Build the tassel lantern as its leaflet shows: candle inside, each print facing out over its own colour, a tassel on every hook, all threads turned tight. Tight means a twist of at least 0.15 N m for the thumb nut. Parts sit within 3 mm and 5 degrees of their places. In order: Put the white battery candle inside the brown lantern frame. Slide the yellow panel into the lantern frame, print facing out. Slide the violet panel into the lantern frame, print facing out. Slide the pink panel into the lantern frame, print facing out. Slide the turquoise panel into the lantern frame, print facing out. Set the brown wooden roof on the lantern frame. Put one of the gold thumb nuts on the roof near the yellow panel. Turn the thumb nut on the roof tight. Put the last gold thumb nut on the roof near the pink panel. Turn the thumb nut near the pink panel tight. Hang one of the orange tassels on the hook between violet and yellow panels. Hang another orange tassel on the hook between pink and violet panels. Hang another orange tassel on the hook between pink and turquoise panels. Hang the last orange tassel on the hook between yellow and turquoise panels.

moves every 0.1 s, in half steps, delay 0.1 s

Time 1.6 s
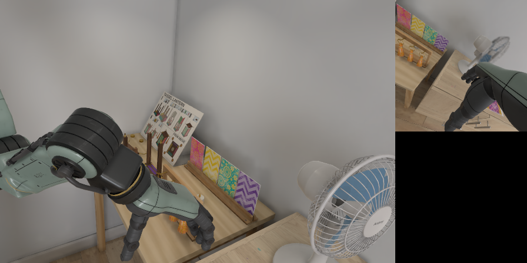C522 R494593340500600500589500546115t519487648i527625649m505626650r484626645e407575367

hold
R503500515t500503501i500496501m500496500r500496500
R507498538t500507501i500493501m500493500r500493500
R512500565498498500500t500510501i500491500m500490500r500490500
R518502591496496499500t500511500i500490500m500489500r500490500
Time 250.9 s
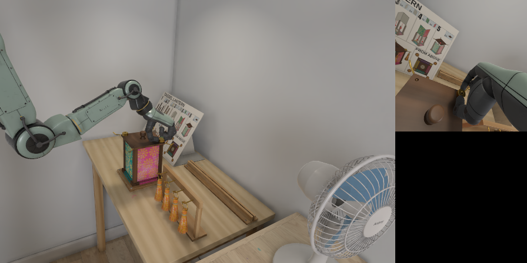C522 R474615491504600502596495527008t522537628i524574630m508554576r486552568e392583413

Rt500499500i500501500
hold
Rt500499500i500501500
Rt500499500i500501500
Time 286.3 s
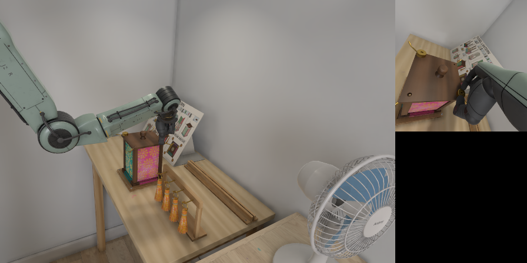C522 R475615492500600504504496600008t522537628i524575630m508553577r486550568e408578414

R498502498500568498500
R498502498500566500500
R498502498500564500500
R498502500500564500500
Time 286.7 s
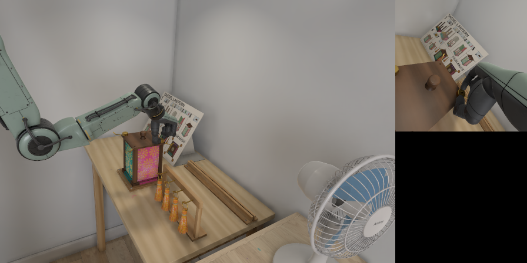C522 R475615492502600504552496585008t522537628i524575630m508554576r486552568e397582410

R498502500500564498500
R498502500498562498500
R498502500498562500500
R500502500500566500500
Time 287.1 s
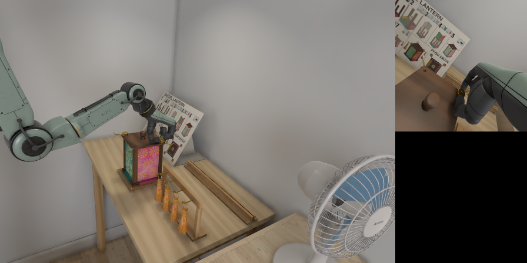C522 R475615491504600503586495551008t522537628i524575630m508554576r486552568e392583411

R500502500500562500500t500504499i500496499
R500502500500536500500t500501500i500499500
R500502500498512500500t500499500i500501500
hold
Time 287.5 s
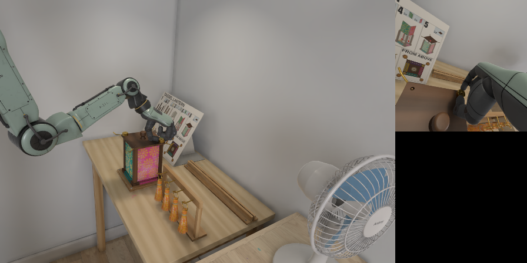C522 R474615491505600501599495513008t522537629i524575631m508554576r486552568e392582416

Ri500501500
Rt500499500i500501500
Rt500496502i499504500
Rt500493501i499507500m500499504r500498504
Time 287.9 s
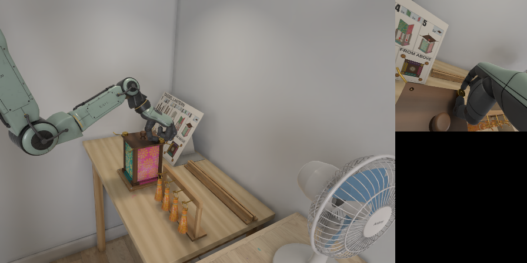C522 R474615491505600500599495512011t522535628i524577631m508554576r486552568e392582416

Rm500500507r500499506
Rt500498499i500502500m500501508r500499506
R500498500500494500500t500501499m500500507r500499506
R500498500500470500500m500499506r500498505
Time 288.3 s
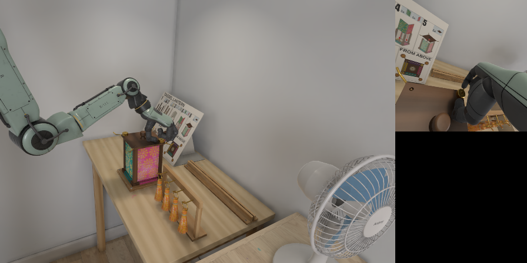C522 R474615491505600500599495513019t522530629i523582631m508554583r486551574e392582416

R502498500500446502500m500499505r500498505
R502496500502436500500
R502494500502436500500
R502498498500438500500
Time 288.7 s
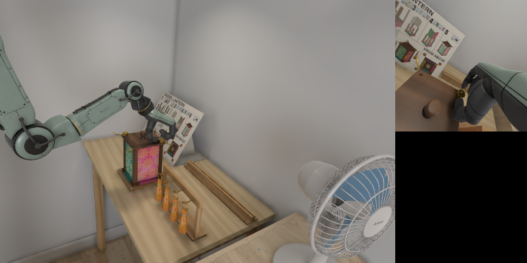C522 R475614491504600502586496550017t522531628i523582631m508553589r486548579e392583412

R502498500502438500500
R502500502502436500500
R502500502500436500500
R502500500500434502500
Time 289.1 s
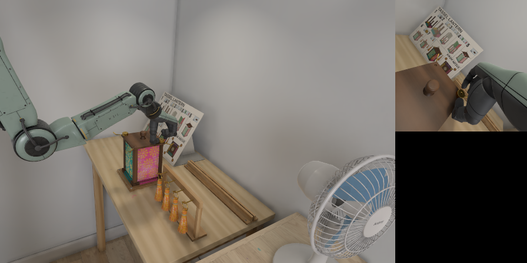C522 R475614492503600503553495584017t522531628i523582631m508553589r486548580e395583410

R502500500500432502500
R502500502500432502500
R502500502500432502500
R502500502500432502500
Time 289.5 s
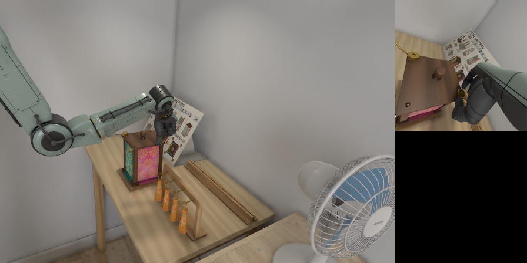C522 R475614492501600504505496600017t522531628i523582631m508553589r486548580e406579413

R500500502500430502500
R500502502500430502500t500503500i500496500
R500504502500432502500t500506500i500493500
R500502500500448500500t500509500i501490500
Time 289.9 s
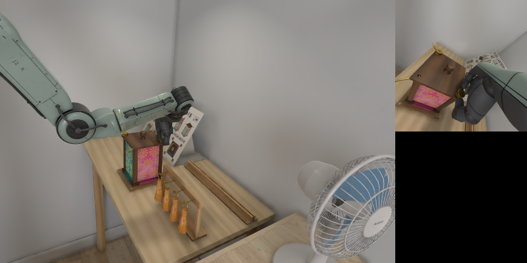C522 R475615492498600504454496589015t522532629i523580631m508553589r486548580e420572420

R500500500500476500500t500509500i501495500
Rt500498500i500499499
Rt500497499i500498498m500500499r500500499
Rt501500498i501495497m500499496r500500496
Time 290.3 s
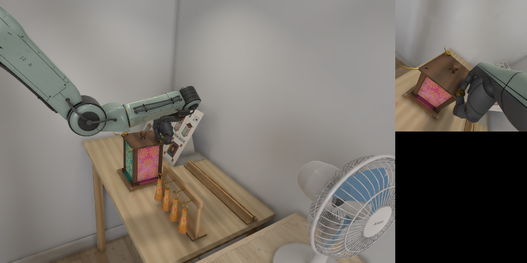C522 R475615493498600504440496580009t522536629i523576631m508553589r486548580e426567424

Rt501502498i501494497
Rt500504499i501493498m500500496r500500496
R500500498500504500500t500504499m500500496r500500497
R500500498500528500500t500504499i501494498m500500496r500500497
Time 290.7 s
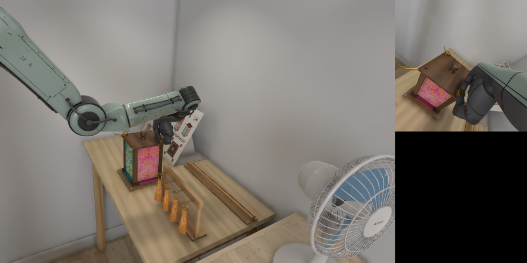C522 R475615493498600504440496580008t523536628i524574630m508552585r486548575e426567424

R503500496500554500500m500500496r500501497
R501500496500568500500m500500496r500501497
R501500496500570500500m500500496r500501497
R501500496502570500500r500501497
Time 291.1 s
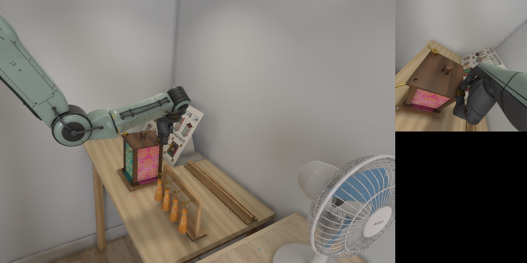C522 R475615492499600504476496597007t522537628i524574630m508552579r486549571e417573419

R501500496502570498500m500501498r500501497
R499500496500570498500
R499500496500570498500m500502498r500502498
R498500498500568498500
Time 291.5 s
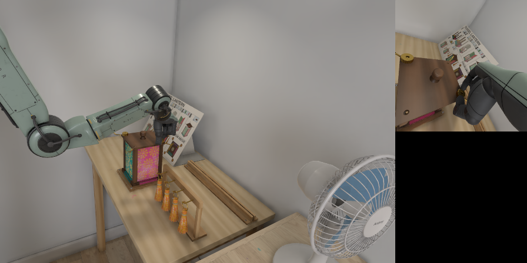C522 R475615492501600504528496596008t522537628i524574630m508553577r486550568e404580413

R498500498500566498500
R498500498500566500500
R498500498500564500500
R498500498500564498500
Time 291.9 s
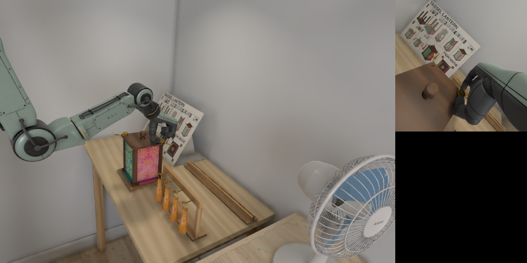C522 R475615491502600503570496571008t522537628i524574630m508554575r486552567e395583410

R498500500500562498500
R498500500500564498500
R498500500500566500500
R498500500500552500500t501502499i501497499
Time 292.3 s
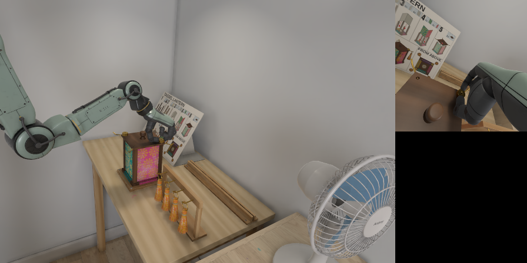C522 R474615491504600502595495530008t522537628i524574630m508554575r486552567e391583412

R500500500498526500500t501500500i500499500
Rt501499500i500501500
R500500500500500500500t501499500
Rt501499500i500501500
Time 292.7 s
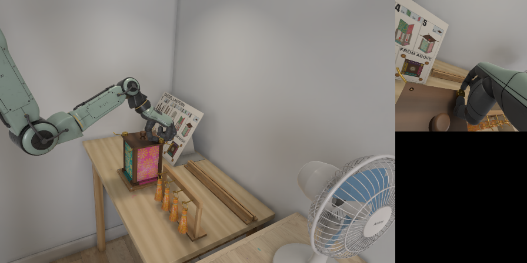C522 R474615491505600500599495513010t521536628i524575631m508554575r486552567e392582416

Rt501498500i500501500
Rt501494501i499505499m500500501r500500501
Rt501492502i499508499m500499506r500498505
Rt500496500i499506500m500499507r500498506
